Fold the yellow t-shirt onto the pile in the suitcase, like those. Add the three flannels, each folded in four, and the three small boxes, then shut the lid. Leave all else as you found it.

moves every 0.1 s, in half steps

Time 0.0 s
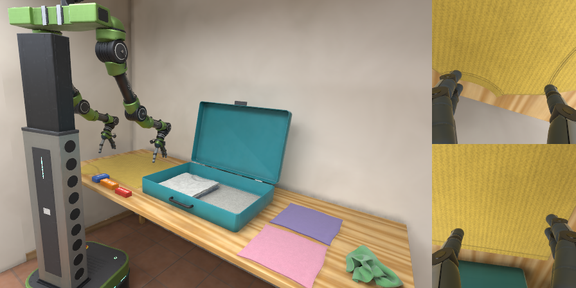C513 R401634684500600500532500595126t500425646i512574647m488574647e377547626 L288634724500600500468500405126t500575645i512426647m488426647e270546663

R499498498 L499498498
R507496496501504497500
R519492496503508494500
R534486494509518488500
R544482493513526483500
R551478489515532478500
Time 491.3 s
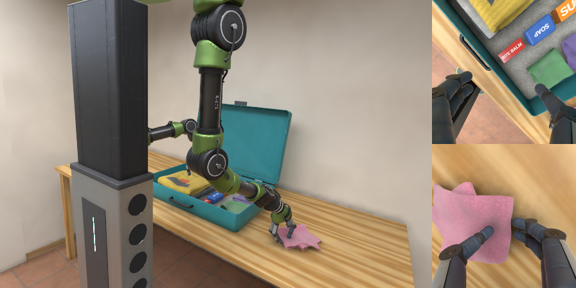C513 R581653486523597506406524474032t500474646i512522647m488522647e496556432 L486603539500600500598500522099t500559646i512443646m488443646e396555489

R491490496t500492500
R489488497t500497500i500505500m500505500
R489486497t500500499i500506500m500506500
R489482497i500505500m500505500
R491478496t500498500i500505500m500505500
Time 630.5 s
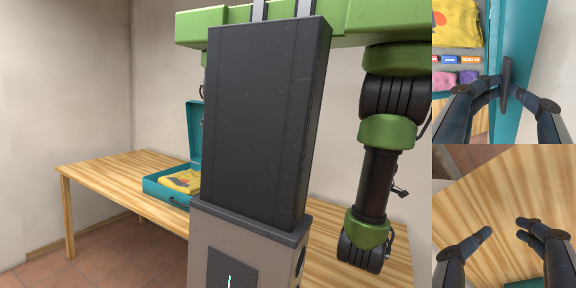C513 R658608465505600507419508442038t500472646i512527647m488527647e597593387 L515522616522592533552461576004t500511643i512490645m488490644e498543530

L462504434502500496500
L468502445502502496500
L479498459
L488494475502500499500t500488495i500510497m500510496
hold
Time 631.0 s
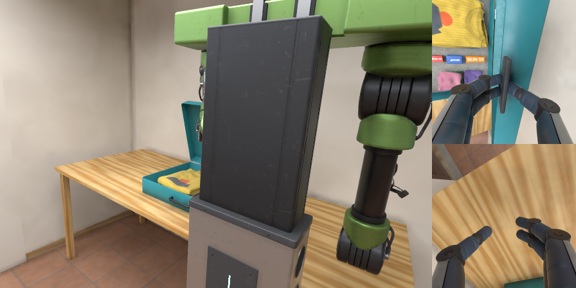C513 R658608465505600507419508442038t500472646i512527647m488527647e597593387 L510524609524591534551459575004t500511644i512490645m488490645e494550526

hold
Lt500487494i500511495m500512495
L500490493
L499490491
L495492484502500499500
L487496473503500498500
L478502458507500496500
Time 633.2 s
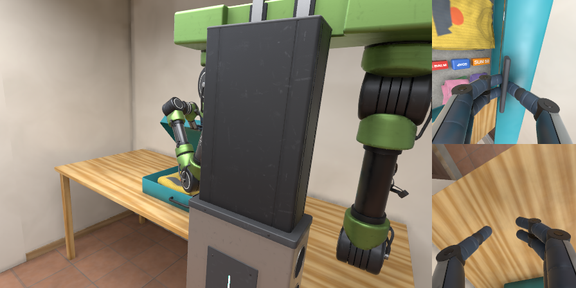C513 R658608465505600507419508442038t500472646i512527647m488527647e597593387 L481553567541568560538427556003t500511644i512490646m488490646e486588472

L458576427520500486500
L459580429520500486500
L461584433520500486500
L463586436520500486500
L465590440521500488500t500488495i500512495m500513494
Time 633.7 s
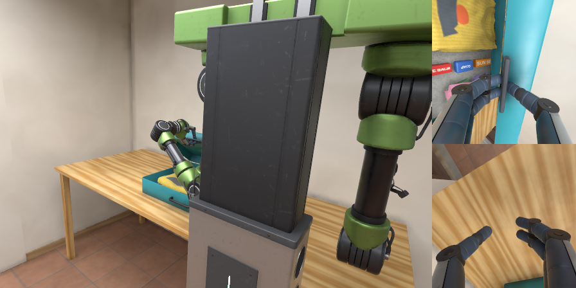C513 R658608465505600507419508442038t500472646i512527647m488527647e597593387 L473569555547555569531417546003t500510644i512490646m488490646e496593455

L467592440521500488500
L469596444518500487500
L471596447518500487500
L474598451516500488500
L476600454516500488500
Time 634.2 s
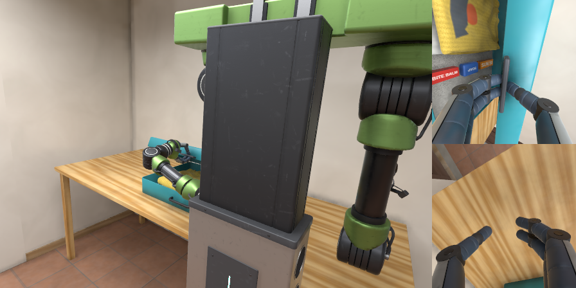C513 R658608465505600507419508442038t500472646i512527647m488527647e597593387 L467588547551542575524409535003t500510644i512490646m488490646e503593447

L478598458515500489500
L481594463515502489500
L485586467514502492500
L488578472512500493500
L490566476509500495500
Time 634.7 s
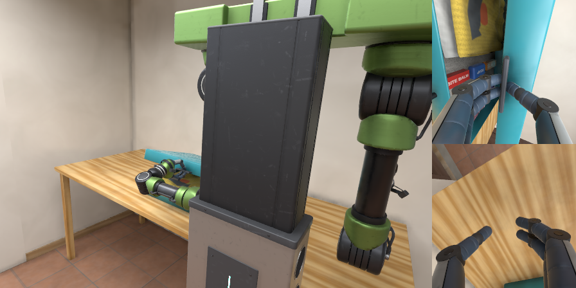C513 R658608465505600507419508442038t500472646i512527647m488527647e597593387 L464606541554531579518405525003t500510644i512490646m488490646e503593447

L492552479506500494500
L495534484
hold
hold
hold
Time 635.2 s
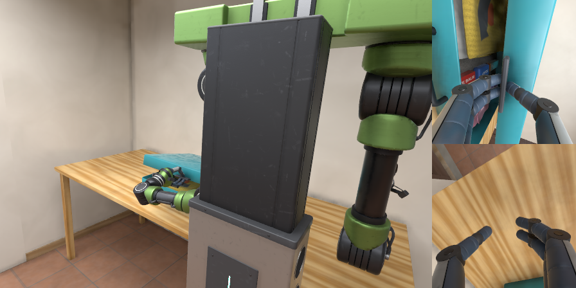C513 R658608465505600507419508442038t500472646i512527647m488527647e597593387 L463613540554527580515404523003t500510644i512490646m488490646e502593448

hold
L498506489
L498514489502502499500
L496528486503502498500t500490495i500513493m500514493
L496538486505500497500
L495544484507500496500
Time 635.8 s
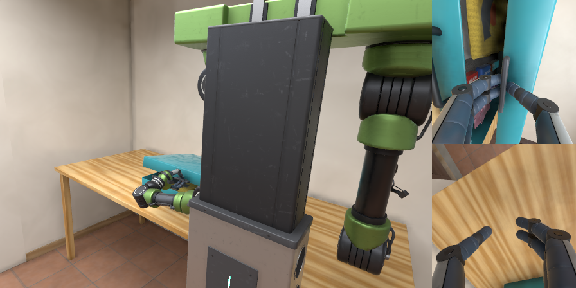C513 R658608465505600507419508442038t500472646i512527647m488527647e597593387 L462617539554526580515403522003t500510644i512490646m488490646e500593449

L495548484507500496500
L496546486506500494500
L498544485504500495500
L499540487504500495500
L499536487505502497500
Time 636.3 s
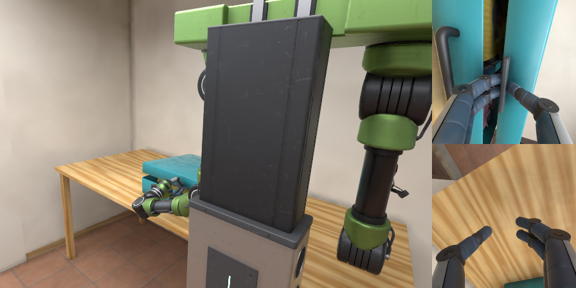C513 R658608465505600507419508442038t500472646i512527647m488527647e597593387 L462626538555521581511402518003t500510644i512490646m488490646e496593451

L498532489
L498528489503502498500
L498524489
L499520491502500499500
L499516491
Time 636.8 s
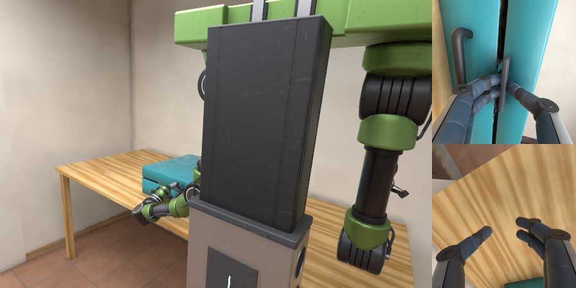C513 R658608464505600507419508442038t500472646i512527647m488527647e597593387 L462631538555518581510402515003t500510644i512490646m488490646e492592453

L499514491502500499500
L499512491
L499510491
hold
hold
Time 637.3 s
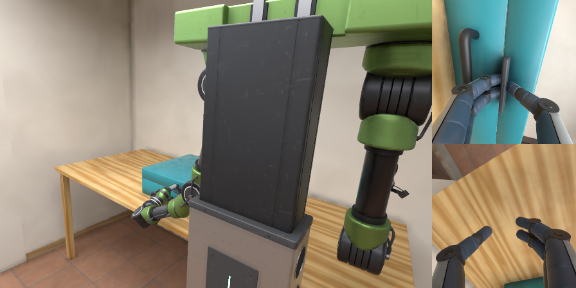C513 R658608464505600507419508442038t500472646i512527647m488527647e597593387 L461634538555517582510401514003t500510644i512490646m488491646e490592455

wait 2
Lt500487495i500514493m500515492
Lt500486494i500515493m500516492
Lt500493497i500508497m500508496
Lt500500499i500499500m500499500
L500498493t500501500i500498500m500498500
L500498493t500501500i500498500m500498500
L500496493
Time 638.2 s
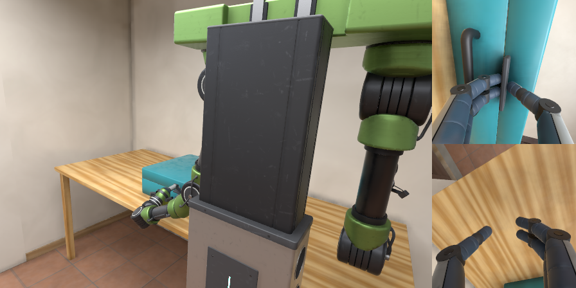C513 R658608464505600507419508442038t500472646i512527647m488527647e597593387 L461634537555517581510402514007t500513644i512488646m488488646e490592454

L499496491t500502500i500499500m500499500
L497496488t500506500i500494500m500494500
L492494482497500502500t500506501i500494500m500492500
L488492475495500503500t500506501i500493500m500493500
L485488470493500504500t500504501
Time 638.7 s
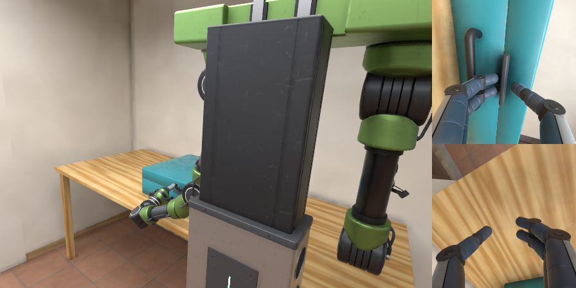C513 R658608464505600507419508442038t500472646i512527647m488527647e597593387 L460633534555519581511402516022t500520645i512481646m488481646e491592453

L486480469492500507500t500505500i500494500m500495500
L492468470490502511500t500504500
L496456473488502516500t500506500i500494500m500495500
L499448475488502519500
L501442478487504521500t500506500i500495500m500494500
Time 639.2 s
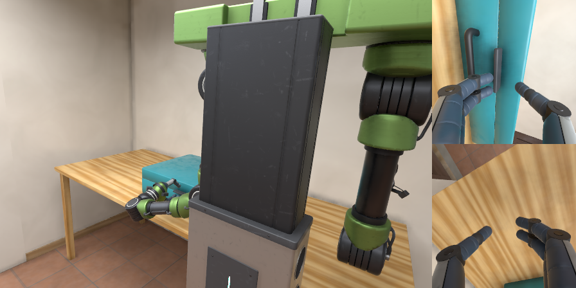C513 R658608464505600507419508442038t500472646i512527647m488527647e597593387 L458626529554530579520405523036t500527645i512474646m488475646e497593450

L502440480487504521500
L504438484487504521500t500505500i500495500m500494500
L505438485487506521500
L505436488485506522500t500505500i500494500m500495500
L503436489485506522500
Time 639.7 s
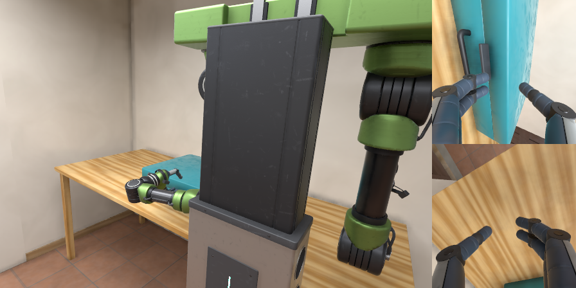C513 R658608464505600507419508442038t500472646i512527647m488527647e597593387 L459615526550546573535412531050t500534645i512467646m488467646e503594447

L503436489485506522500t500506500i500494500m500495500
L506438490485506522500t500504500
L506438490485508522500t500505500i500495500m500494500
L504438491487508521500
L503438494489508520500t500505500i500495500m500494500
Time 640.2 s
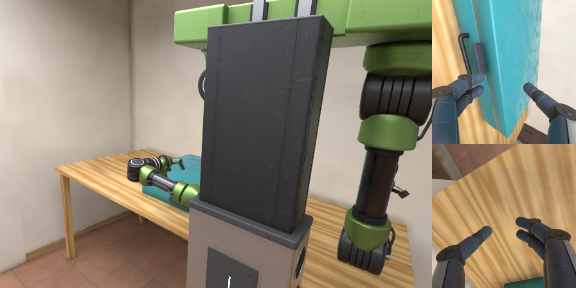C513 R658608464505600507419508442038t500472646i512527647m488527647e597593387 L460603525545560566550422538063t500540645i512461646m488460646e504594447

L503440494491508519500t500504500
L506442494491508519500t500506500i500494500m500495500
L506444494492508518500
L505448497493508516500t500504500i500496500m500496500
L502456496494508513500
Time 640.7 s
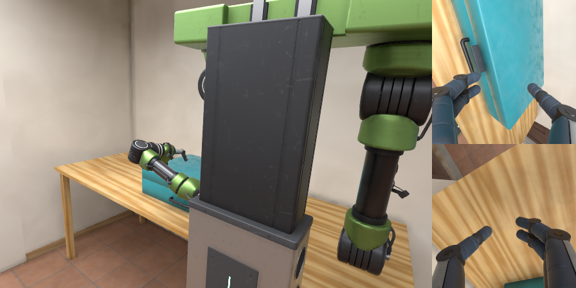C513 R658608464505600507419508442038t500472646i512527647m488527647e597593387 L461592524540570559561431539076t500547645i512454646m488454646e501593448

L502466496
L501480497496504505500
L501490497
hold
hold
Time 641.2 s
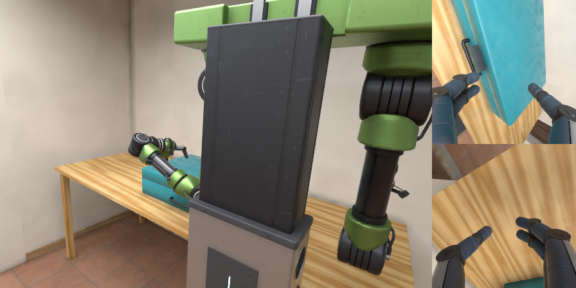C513 R658608464505600507419508442038t500472646i512527647m488527647e597593387 L461589524539572557564434539077t500548645i512454646m488453646e499593449

hold
hold
hold
L499500498
hold
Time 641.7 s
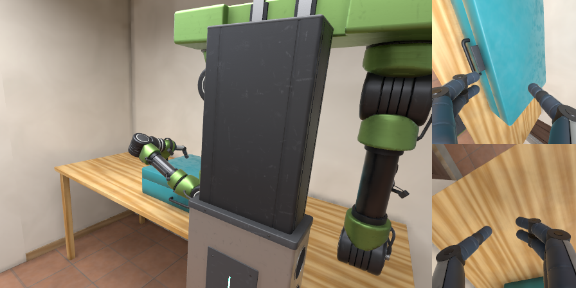C513 R658608464505600507419508442038t500472646i512527647m488527647e597593387 L461589524540572557564434539077t500548645i512454646m488453646e499593449

hold
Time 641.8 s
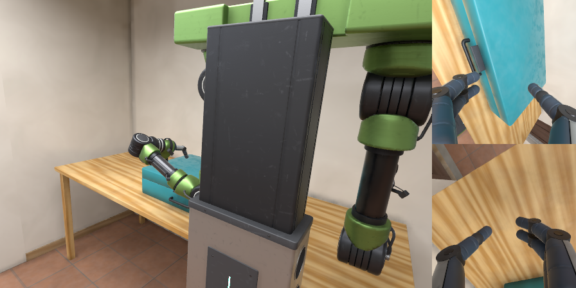C513 R658608464505600507419508442038t500472646i512527647m488527647e597593387 L461589524540572557564434539077t500548645i512454646m488453646e499593449

L499498498
done
